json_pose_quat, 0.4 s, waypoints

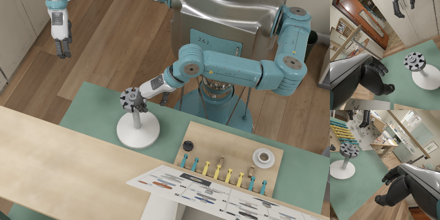R 426 -420 333, 0 0 -100, 94 34 0, 44, tips 15 17 124, 22 76 125, 4 76 125. L 521 -74 327, 5 0 -100, -57 82 -3, 39, tips 15 -20 124, 21 -74 126, 4 -73 125. Base. Camera 1098 232 1400, -46 -21 -86, -38 92 -2
{"right": {"position": [0.426, -0.420, 0.333], "rotation": [0.002, 0.573, 0.820, 0.001], "gripper": 0.044, "thumb": [0.015, 0.017, 0.124], "index": [0.022, 0.076, 0.125], "middle": [0.004, 0.076, 0.125]}, "left": {"position": [0.521, -0.074, 0.327], "rotation": [0.024, -0.300, 0.954, -0.007], "gripper": 0.039, "thumb": [0.015, -0.020, 0.124], "index": [0.021, -0.074, 0.126], "middle": [0.004, -0.073, 0.125]}, "base": [0.000, 0.000, 0.000]}

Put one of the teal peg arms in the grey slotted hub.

{"right": {"position": [0.426, -0.419, 0.332], "rotation": [0.001, 0.574, 0.819, 0.000], "index": [0.022, 0.075, 0.125]}, "left": {"position": [0.563, 0.009, 0.297], "rotation": [0.024, -0.192, 0.981, -0.004], "thumb": [0.015, -0.019, 0.124]}, "base": [0.000, 0.000, 0.001]}
